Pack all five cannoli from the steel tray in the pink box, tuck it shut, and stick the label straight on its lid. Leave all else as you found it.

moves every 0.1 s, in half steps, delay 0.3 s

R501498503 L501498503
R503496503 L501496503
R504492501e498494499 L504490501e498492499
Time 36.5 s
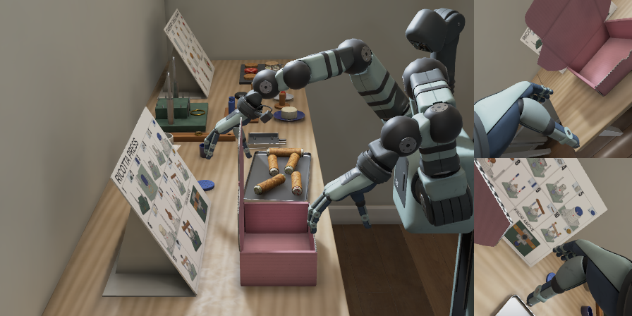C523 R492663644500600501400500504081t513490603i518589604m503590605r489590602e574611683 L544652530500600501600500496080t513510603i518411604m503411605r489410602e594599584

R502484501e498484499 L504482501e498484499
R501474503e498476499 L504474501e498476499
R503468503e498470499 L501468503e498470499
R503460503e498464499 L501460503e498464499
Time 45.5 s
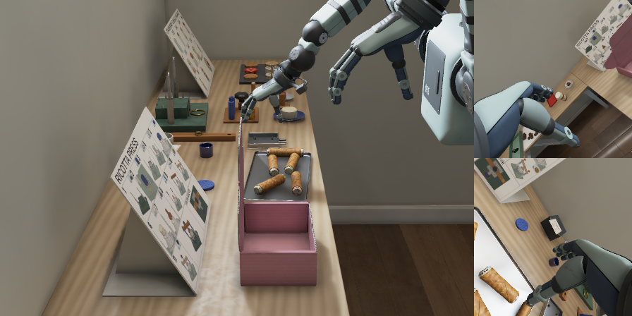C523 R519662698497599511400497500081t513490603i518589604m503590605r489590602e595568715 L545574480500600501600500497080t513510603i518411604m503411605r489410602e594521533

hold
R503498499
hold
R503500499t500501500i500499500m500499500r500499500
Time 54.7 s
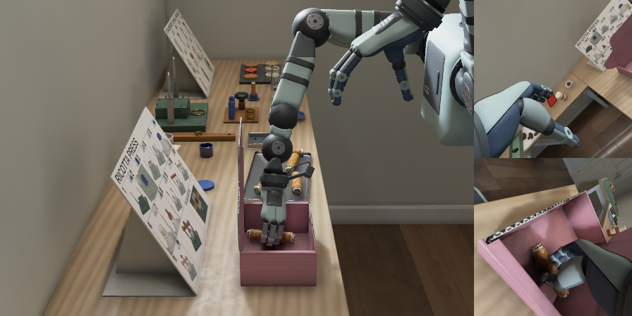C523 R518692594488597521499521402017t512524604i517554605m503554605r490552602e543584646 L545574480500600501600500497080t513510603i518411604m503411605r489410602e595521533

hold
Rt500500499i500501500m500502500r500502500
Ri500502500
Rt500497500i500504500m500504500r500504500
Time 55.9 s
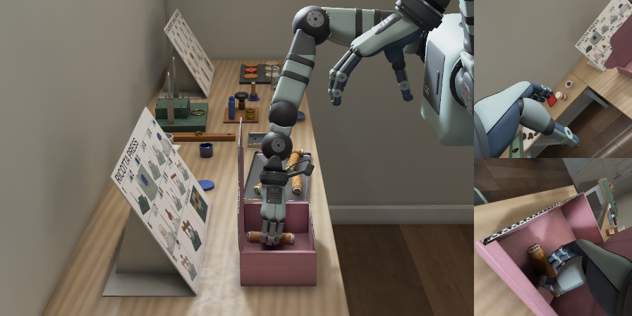C523 R518688594487597521499521402029t512518604i517560605m503560605r490560603e544580647 L545574480500600501600500497080t513510603i518411604m503411605r489410602e595521533

R510416561498500499500
R514444586
R515478601
R513498611498500499500
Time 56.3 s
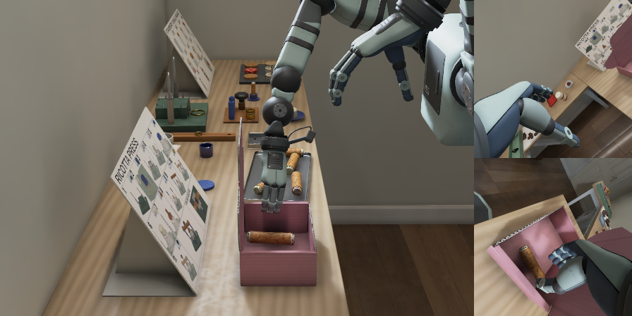C523 R519668602487597520499520402043t512512605i517567605m503567605r489568603e549564657 L545574480500600501600500497080t513510603i518411604m503411605r489410602e595521533

R513502611e530500583
R511502610498502499500
R513502613
R510500614
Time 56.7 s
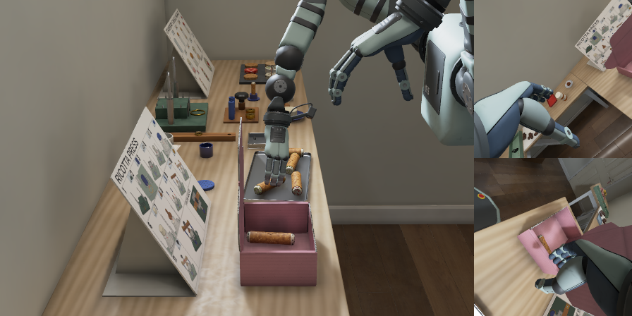C523 R522665624487597519499519402043t512512605i517567605m503568605r489568603e556560675 L545574480500600501600500497080t513510603i518411604m503411605r489410602e594521533

R509500612
R509502612
R509502612
R511502610e539512546
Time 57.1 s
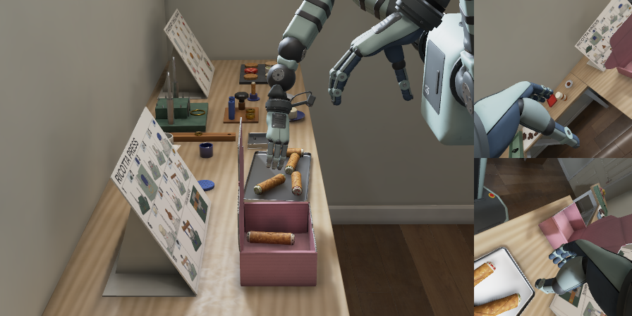C523 R524666648488598517498517402043t512512605i517567605m503568605r489568603e565559689 L545574480500600501600500497080t513510603i518411604m503411605r489410602e594521533

R511504610500502500500
R511504610498502499500
R514506609
R516508608
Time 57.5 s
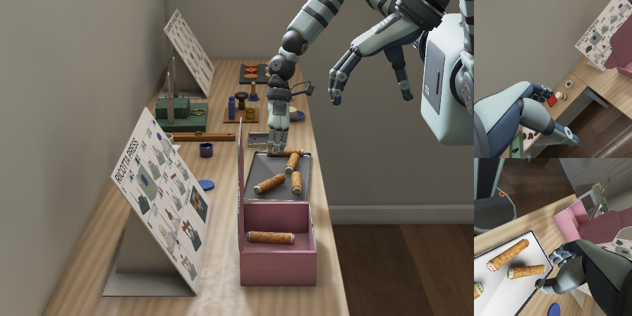C523 R526667673488598517498517401043t512512605i517567605m503568605r489568603e574561700 L545574480500600501600500497080t513510603i518411604m503411605r489410602e594521533

R518510609
R520512605500500500500
R522518606
R520530592500500500500
